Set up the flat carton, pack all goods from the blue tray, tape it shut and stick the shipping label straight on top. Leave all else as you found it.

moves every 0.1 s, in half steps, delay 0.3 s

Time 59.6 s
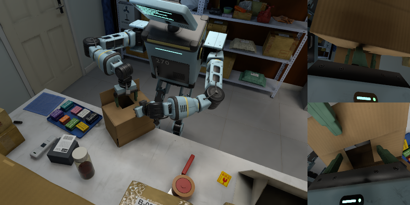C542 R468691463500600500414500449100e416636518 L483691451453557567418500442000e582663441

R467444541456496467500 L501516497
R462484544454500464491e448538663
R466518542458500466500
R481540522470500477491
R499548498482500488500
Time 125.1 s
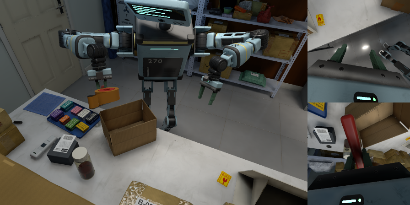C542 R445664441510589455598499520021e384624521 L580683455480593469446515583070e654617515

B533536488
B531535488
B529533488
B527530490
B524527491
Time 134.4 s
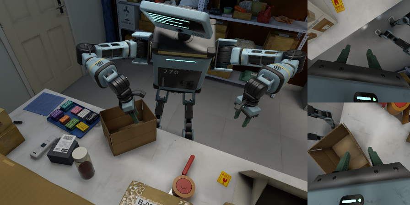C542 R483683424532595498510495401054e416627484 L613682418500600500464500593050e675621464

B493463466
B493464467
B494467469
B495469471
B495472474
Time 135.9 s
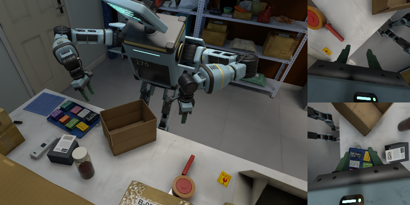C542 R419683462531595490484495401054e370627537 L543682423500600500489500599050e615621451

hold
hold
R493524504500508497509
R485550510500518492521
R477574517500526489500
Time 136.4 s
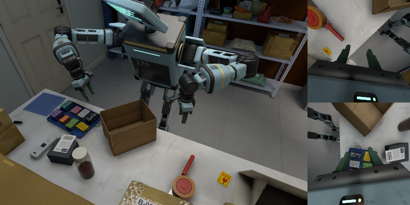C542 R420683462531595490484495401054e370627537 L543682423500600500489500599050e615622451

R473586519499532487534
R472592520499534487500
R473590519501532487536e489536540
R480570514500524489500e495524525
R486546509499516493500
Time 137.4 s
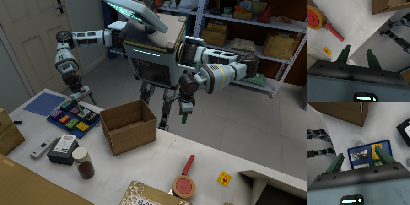C542 R411714468539589476448500414094e366641551 L543682423500600500489500599050e615622451

E519506
E548515
E580525
E598531
E597530
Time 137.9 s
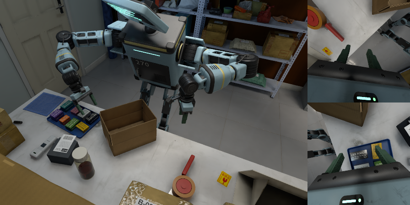C542 R411714468538589476448500415094e366641551 L543682423500600500489500599050e615622451

E573523
hold
hold
hold
hold
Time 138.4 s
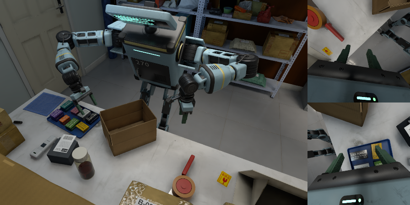C542 R411714468538589476448500415094e366641551 L543682423500600500489500599050e615622451

hold
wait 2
R497540511500500500503
R493578521
R493586521
R495574512
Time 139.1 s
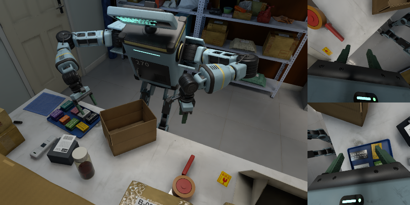C542 R411714468538589476448499415095e366641551 L543682423500600500489500599050e615622451

R497564505
R499554502e504516484
R500530500
hold
R500500500
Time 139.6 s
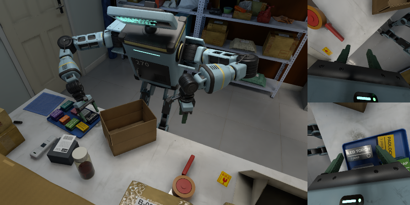C542 R410735472538589476448500415097e366649550 L543682423500600500489500599050e615622451

R500500500500500500497
hold
R500500500500500500497
hold
R501500502500500500497
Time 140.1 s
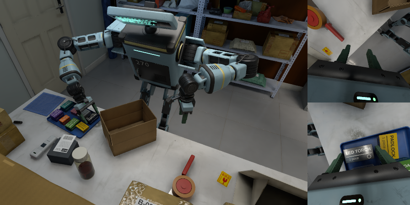C542 R410737472538589476448499415094e366650549 L543682423500600500489500599050e615622451

hold
R500500500500500500497
hold
R500500500500500500497
hold
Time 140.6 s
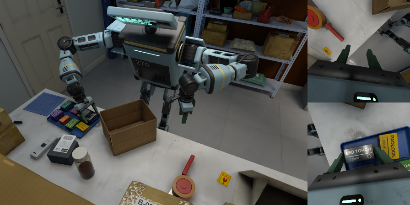C542 R410737472538589476448499415085e366650549 L543682423500600500489500599050e615622451

R500500500500500500497
hold
R500500500500500500497
hold
hold
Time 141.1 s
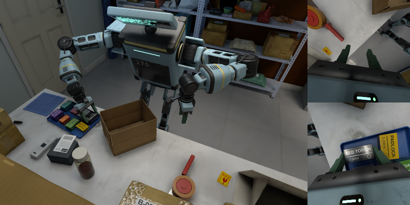C542 R410737472538589476448499415079e366650549 L543682423500600500489500599050e615622451

hold
R502474499
R504444499
R511416495500494500500
R525402493500486500500
R541392489498478501500e500458492
R555392487498474501500
R564392483499468502500
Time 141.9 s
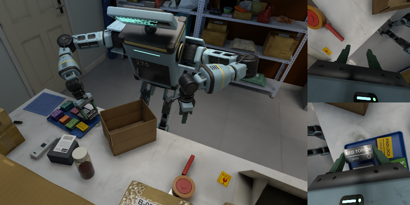C542 R411727472539589477449500414079e366647551 L543682423500600500489500599050e615622451

R571398480499464502500
R577406479498464501500
R585420479498464501500e525462431
R593438475498466501500e534466420
R600452471500466500500e546472409
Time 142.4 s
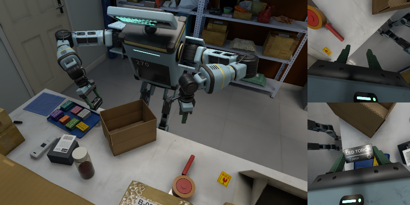C542 R425698468542590486473497404079e367636544 L543682423500600500489500599050e615622451

R609468468502464499500e556480402
R615486466502464499500e569488396
R619494465502466499500e580496397
R623498464502466501500e594500397
R623500464502464501500e603504406
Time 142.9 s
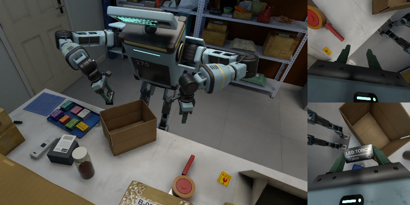C542 R451683461544590500506497400079e378628521 L543682423500600500489500599050e615621451

R619500465502466499500e608508417
R593500475502474499500
R560500484500484500500
R527500493500492500500
R508498498
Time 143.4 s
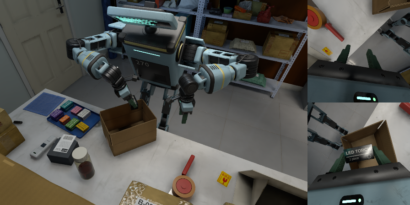C542 R483682451542589516538500407079e404628495 L543682423500600500489500599050e615621451

hold
hold
hold
Re503474503
Re510448506
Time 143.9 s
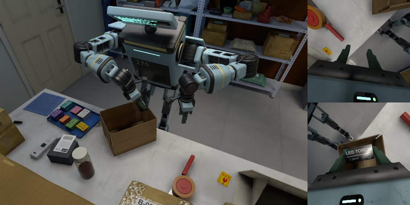C542 R491682449540589520545500411079e412629490 L543682423500600500489500599050e615621451

Re516440506
Re517442508
Re521444509 Le498496501
R499498498e527444509
Re527452509
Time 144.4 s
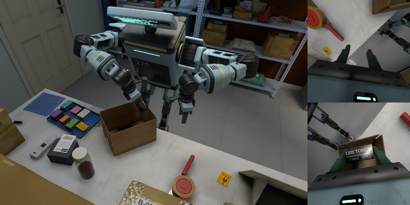C542 R491682449540589520545500411079e414621491 L543682423500600500489500599050e615622451

R499496498e525456510
Re516478504
hold
hold
hold
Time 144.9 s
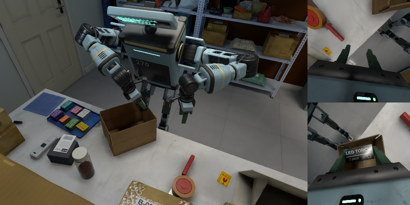C542 R491682449540589520545500411079e421607493 L543682423500600500489500599050e615621452

hold
R498542499
R496588499
R496620499500500500500e503562474
R499628498e512568474
R499632498e513578474
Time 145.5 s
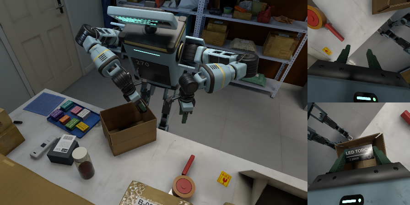C542 R491688449540589520545500411079e421608492 L543682423500600500489500599050e615621452

R499628498e515582477
R498618499e514578484
R500600500e515570488
R500572500e511552493
R500548500e507536496
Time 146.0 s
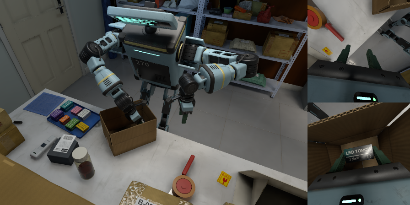C542 R491722449540589520545500411079e424628486 L543682423500600500489500599050e615621452

R498520499e504514499
hold
R500500500
hold
hold
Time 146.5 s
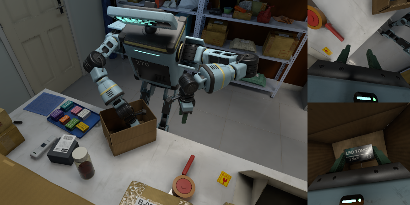C542 R491736449540589520545500411079e426641484 L543682423500600500489500599050e615621452

hold
R500496500500500500513
R500468500
R500434500
R500402500
R501382502e486414516
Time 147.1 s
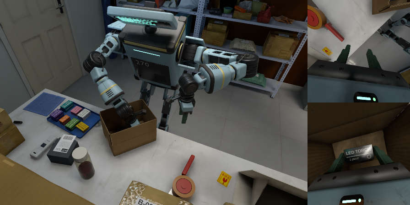C542 R491735449540589520545500411092e426640484 L543682423500600500489500599050e615621452

R501372502
R501374502
R486388504500502500500
R470402504501508502500e478432533
R441430506502514506500
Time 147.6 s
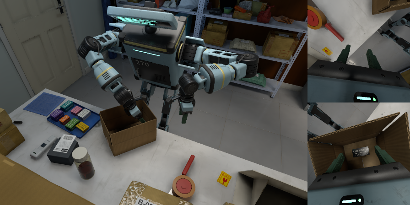C542 R491706449540590520545500411092e423622487 L543682423500600500489500599050e615621452

R415458507500520508500
R390482507501524510500
R376492509501528512500
R372502510501530512500e423502552
R372506510501530512500e416518556
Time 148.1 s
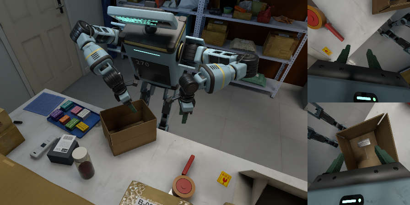C542 R476687450538591515534501406092e414606497 L544682423500600500489500599050e615621452

R372514510501530512500e420530555
R374520510499528513500e428532555
R376530509500528515500e435540551
R378536509500530515500e444542546
R378546510501530512500e448550545
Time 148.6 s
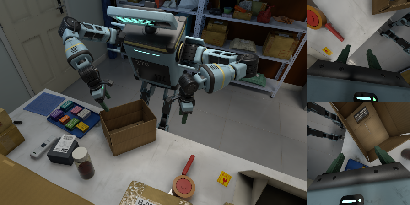C542 R442689453530595506506504400092e393607512 L543682423500600500489500599050e615621452

R380550510501530512500e459546538
R382556509500530515500e464548535
R382556507500530515500
R384558509499530513500e476544527
R389554510499528513500e480542524
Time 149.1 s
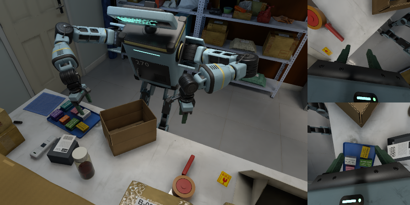C542 R409700455519598500478504402092e378619524 L543682423500600500489500599050e615621452

R411544510501522510500
R441528506500514508500
R473512499499508504500
R492504500
hold
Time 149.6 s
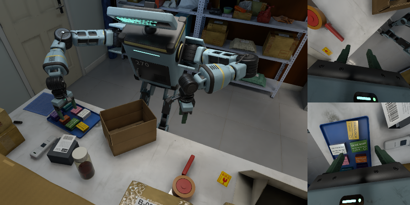C542 R382714458508600497455501410092e372630531 L543682423500600500489500599050e615621452

hold
R505540503
R510578508500498500503
R509588510
R503572503
R502560501
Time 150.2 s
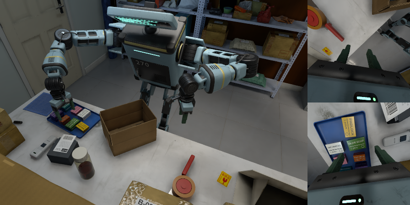C542 R380720459507600496454500411092e372634530 L543682423500600500489500599050e615621452

R502550501
R500530500
hold
hold
R500500500500500500497
